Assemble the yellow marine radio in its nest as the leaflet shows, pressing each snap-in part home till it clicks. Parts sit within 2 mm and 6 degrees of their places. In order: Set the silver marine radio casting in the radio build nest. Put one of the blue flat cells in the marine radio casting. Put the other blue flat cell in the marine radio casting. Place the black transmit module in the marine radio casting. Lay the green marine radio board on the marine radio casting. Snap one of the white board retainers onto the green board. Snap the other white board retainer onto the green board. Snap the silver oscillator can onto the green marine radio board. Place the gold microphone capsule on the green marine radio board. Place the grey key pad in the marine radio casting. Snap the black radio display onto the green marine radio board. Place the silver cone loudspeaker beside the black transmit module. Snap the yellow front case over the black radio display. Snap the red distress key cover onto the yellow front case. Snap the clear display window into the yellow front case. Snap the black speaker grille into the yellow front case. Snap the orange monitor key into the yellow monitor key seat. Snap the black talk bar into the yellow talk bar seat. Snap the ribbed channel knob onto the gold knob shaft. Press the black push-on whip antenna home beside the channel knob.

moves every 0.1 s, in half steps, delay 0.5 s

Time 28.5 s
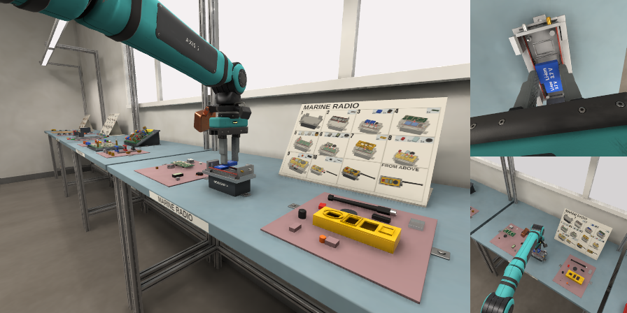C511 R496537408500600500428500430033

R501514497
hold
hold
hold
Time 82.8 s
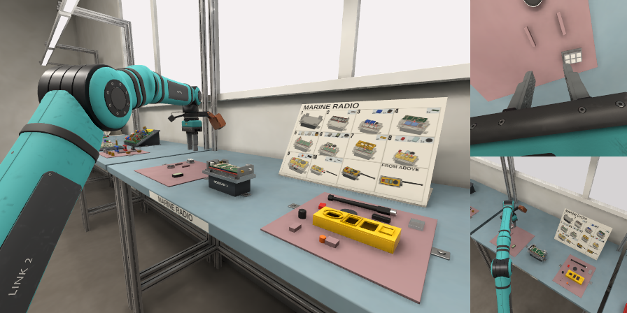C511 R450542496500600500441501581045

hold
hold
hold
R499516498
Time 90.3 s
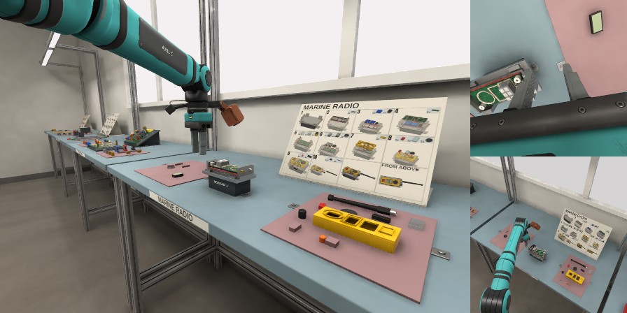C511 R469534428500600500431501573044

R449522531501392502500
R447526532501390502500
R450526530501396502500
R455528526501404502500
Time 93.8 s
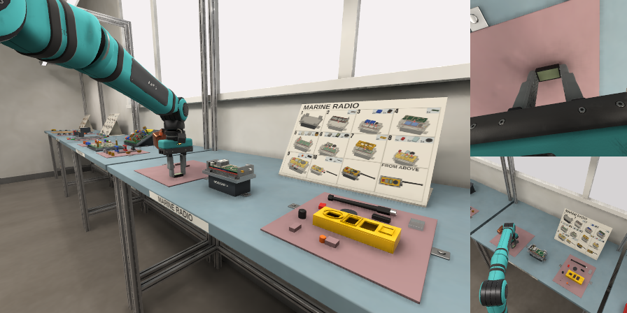C511 R447556443500600500426500432035

R626422411
R634436404499498498500
R639450401499498498500
R639462401499498498500
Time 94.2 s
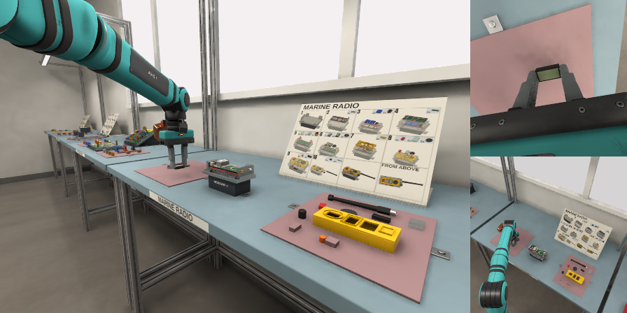C511 R452544439500600501427500432035

R632480408
R616494416499498498500
R591514433
R565528452
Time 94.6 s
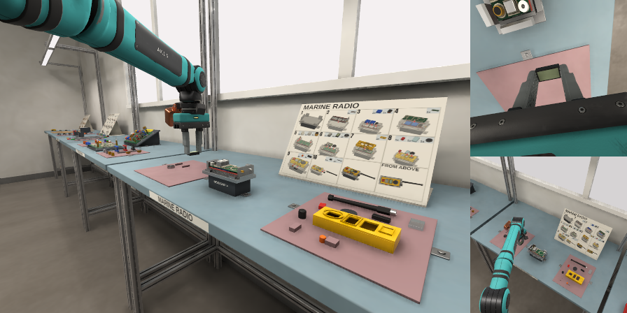C511 R470532427499600501428500431035

R540534469
R521532484
hold
R503510496
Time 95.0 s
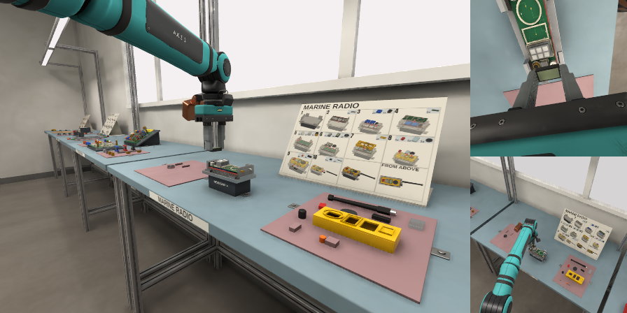C511 R489529413500600501428500430035

hold
hold
hold
hold
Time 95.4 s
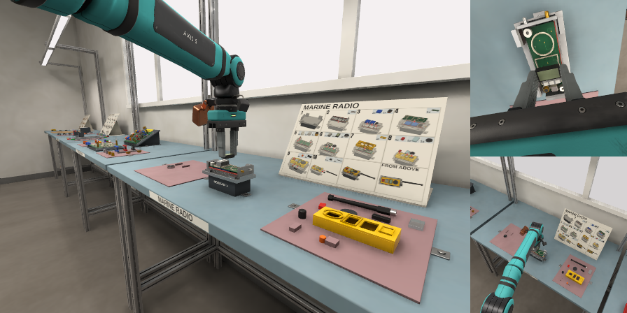C511 R495534409500600500429500430035

R499508498
R499518498500498500500
R501524497
R501522497
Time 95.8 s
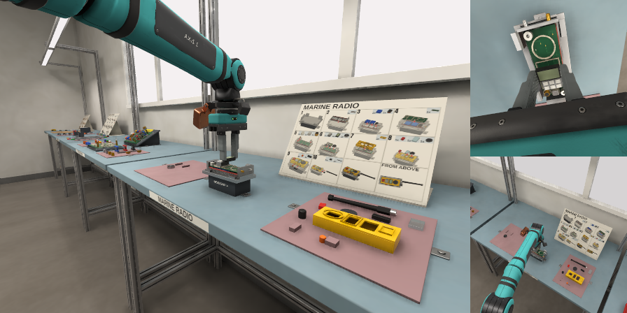C511 R496535409500600500429500430035

R501518497
R499516498
R499518498
R499518498
R501520497
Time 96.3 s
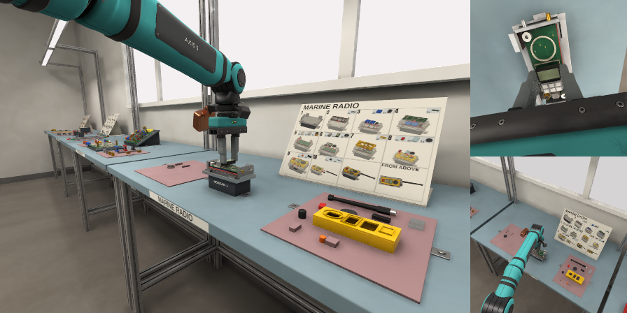C511 R496538409500600500429500430035

R501522497
R501516497
R501508497
R501502497
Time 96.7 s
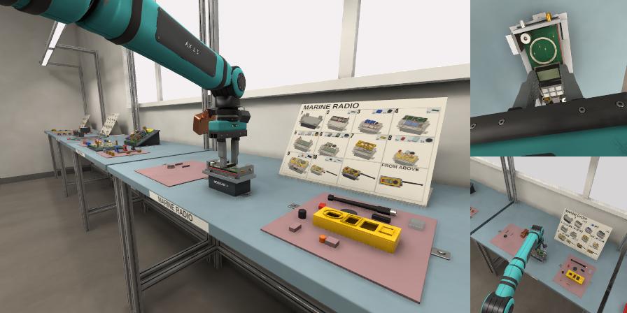C511 R496540409500600500429501429035

R499498498
R498496497
hold
hold
hold
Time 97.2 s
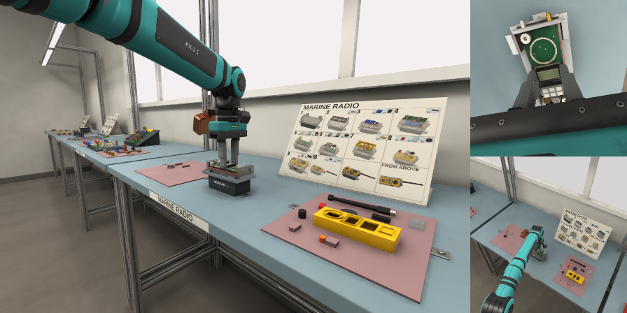C511 R496540409500600500429500429035

R501496497
hold
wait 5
R501496497500500500510
R501496497500500500508
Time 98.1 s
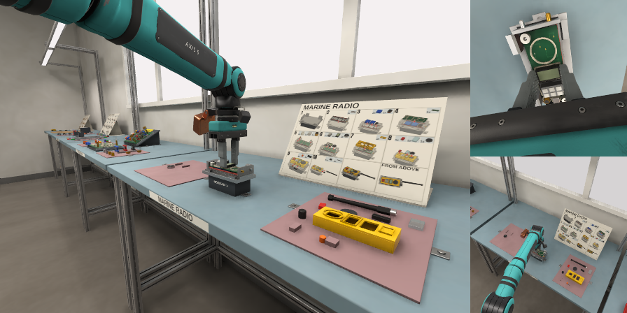C511 R496540409500600500429500429035

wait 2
R499480498
R499452498
R481436515500510500500
R449436547500526500500
R414458583500542500500
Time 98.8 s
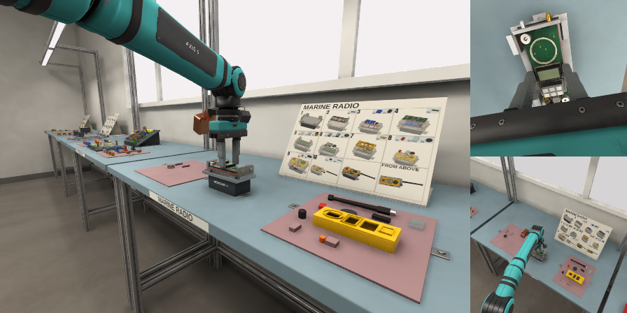C511 R496540409500600500429500429043

R390482610500556500500
R378500622500564500500
R373510624500570500500
R369516626503572501500
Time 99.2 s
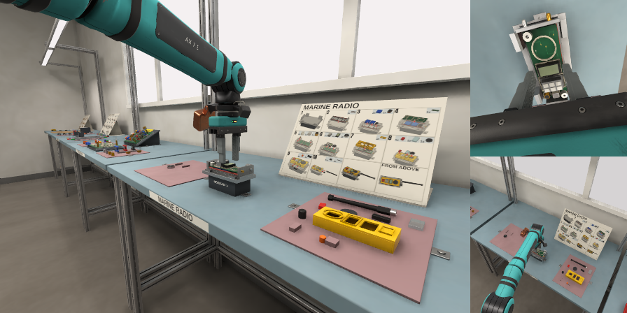C511 R495534410500600500428500431043

R369520626503572501500
R369526626503574501500
R369528626503574501500
R372530627501572502500
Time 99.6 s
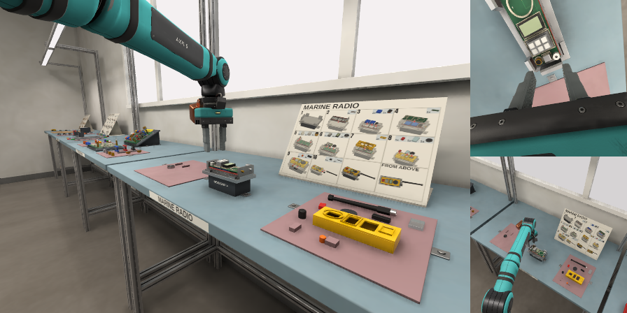C511 R480531425500600499412500453043

R372534627500570500500
R379538619500566500500
R388540607502558499500
R408542586503546501500
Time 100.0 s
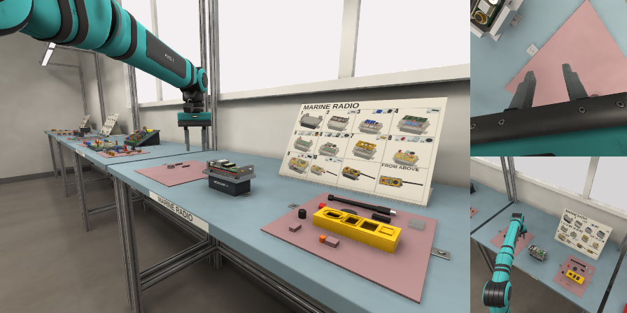C511 R461534445500600500401500489043

R429542565503532501500
R454542544501520502500
R471536526
R486526512
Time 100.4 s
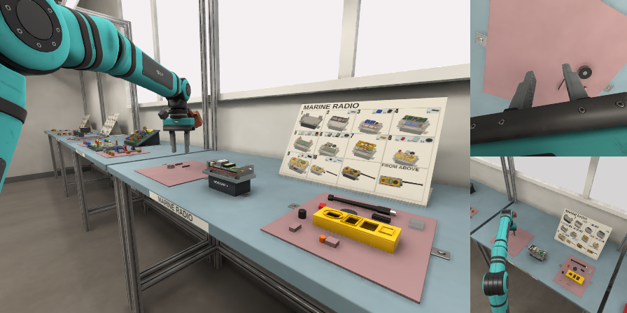C511 R442540464500600499403501525043

R495514503
hold
hold
hold
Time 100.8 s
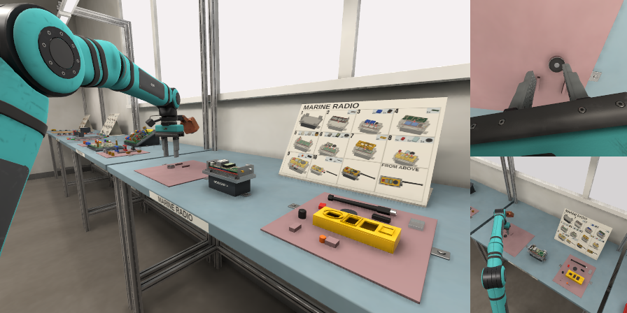C511 R432546474500600500409500542043

R501516497
R501534497
R501542497
R499538498
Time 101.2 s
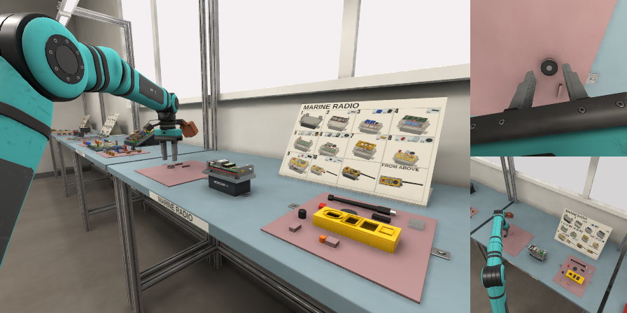C511 R431549475500600500410500543043

hold
R498510497502500499500
hold
hold
